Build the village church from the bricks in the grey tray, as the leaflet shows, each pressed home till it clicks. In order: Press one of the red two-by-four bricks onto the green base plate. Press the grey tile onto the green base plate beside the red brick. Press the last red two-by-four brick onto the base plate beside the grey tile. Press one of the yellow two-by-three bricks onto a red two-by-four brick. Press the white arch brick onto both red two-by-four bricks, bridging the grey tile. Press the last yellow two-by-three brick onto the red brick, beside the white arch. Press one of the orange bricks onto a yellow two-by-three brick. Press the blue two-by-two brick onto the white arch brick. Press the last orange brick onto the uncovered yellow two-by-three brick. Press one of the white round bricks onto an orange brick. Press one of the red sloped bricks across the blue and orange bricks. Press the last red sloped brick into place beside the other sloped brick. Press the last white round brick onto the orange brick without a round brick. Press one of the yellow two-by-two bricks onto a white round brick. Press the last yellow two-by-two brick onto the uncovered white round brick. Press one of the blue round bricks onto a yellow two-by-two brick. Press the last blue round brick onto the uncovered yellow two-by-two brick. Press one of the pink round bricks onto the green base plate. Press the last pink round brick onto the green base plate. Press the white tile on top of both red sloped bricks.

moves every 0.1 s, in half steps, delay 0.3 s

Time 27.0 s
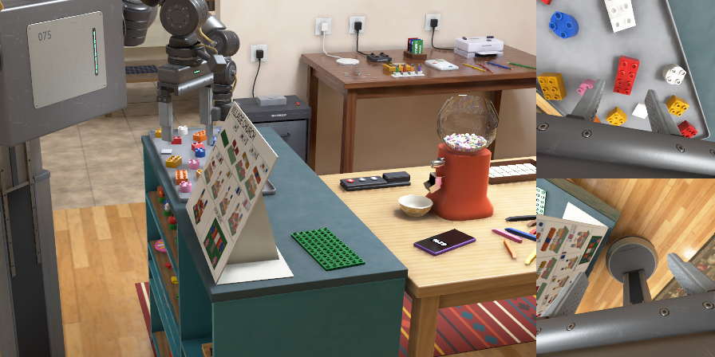C520 R465608604500600500449500414110e412505580 L469682792499600500589500454046e431568811

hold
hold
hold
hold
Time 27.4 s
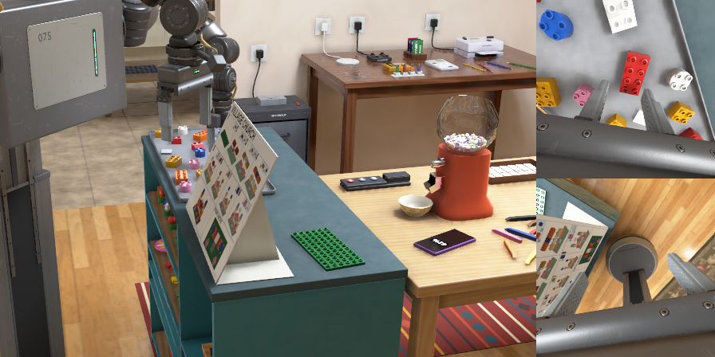C520 R464608604500600500449500414110e411505580 L469684792500600500589500454046e432569811

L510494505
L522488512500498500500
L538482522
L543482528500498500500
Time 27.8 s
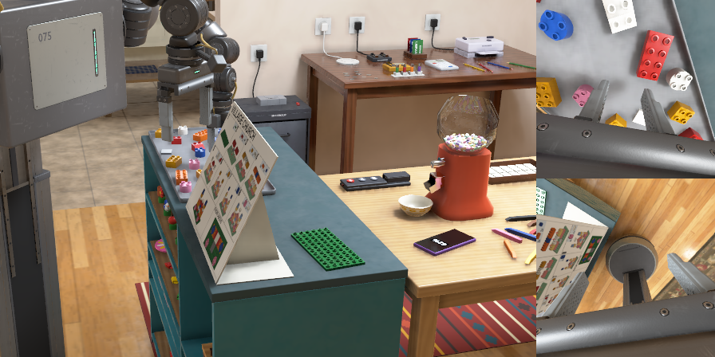C520 R464608604500600500449500414110e411506580 L469684792500600500589500454046e432569811

L540490525
L531502521500498500500
L519514512
L510520507
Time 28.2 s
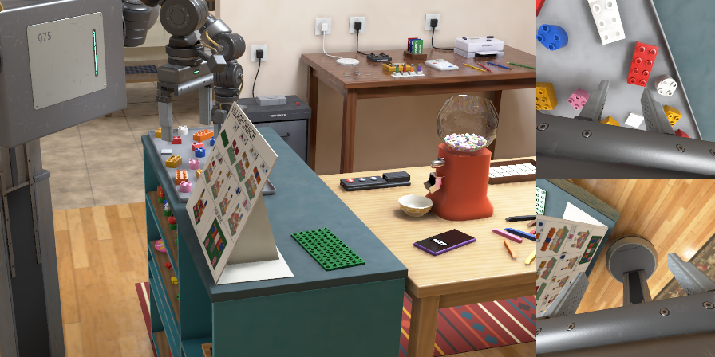C520 R464608604500600500449500414110e411506580 L476681796500600500589500455046e435568810

L503516503
hold
L500502500501500499500
hold
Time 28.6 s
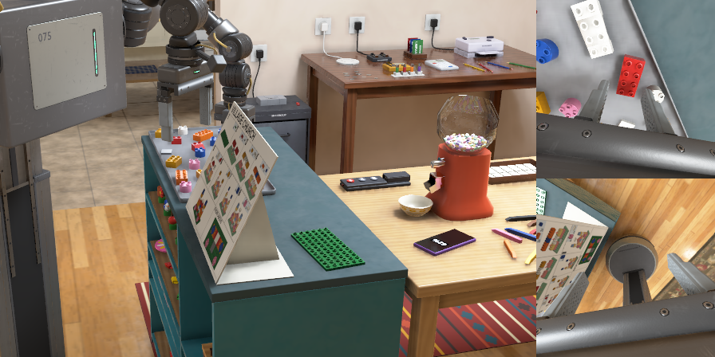C520 R464608604500600500449500414110e411506580 L480684798500600500590500456046e438570810

hold
hold
L504498502
L507498502
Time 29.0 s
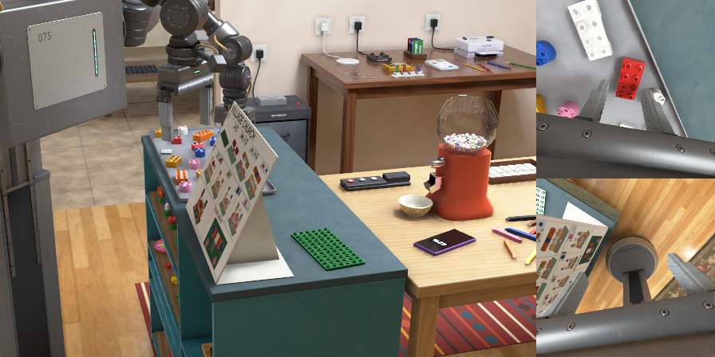C520 R464608604500600500449500414110e411506580 L480684798500600500590500456046e438570810

L508498503
L507500502
L504500502
hold
hold
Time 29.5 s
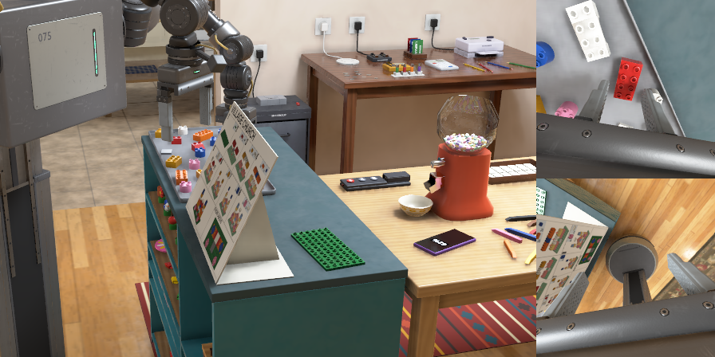C520 R464608604500600500449500414110e411506580 L481684799500600500590500456046e439570809

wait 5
L497510500
L497522500
L500534500
L501536499e517522498
